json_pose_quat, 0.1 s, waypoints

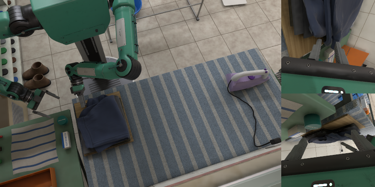R 375 -309 910, 49 62 -62, -79 62 0, 110. L 421 -144 903, 81 -12 -58, 57 -8 82, 33. Base. Camera 915 29 2037, -36 13 -93, 36 93 -1
{"right": {"position": [0.375, -0.309, 0.910], "rotation": [0.394, -0.394, 0.808, 0.192], "gripper": 0.110}, "left": {"position": [0.421, -0.144, 0.903], "rotation": [0.348, 0.669, 0.584, 0.300], "gripper": 0.033}, "base": [0.000, 0.000, 0.000]}

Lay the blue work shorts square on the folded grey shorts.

{"right": {"position": [0.374, -0.310, 0.910], "rotation": [0.391, -0.391, 0.811, 0.192]}, "left": {"position": [0.429, -0.144, 0.897], "rotation": [0.344, 0.672, 0.586, 0.296]}}
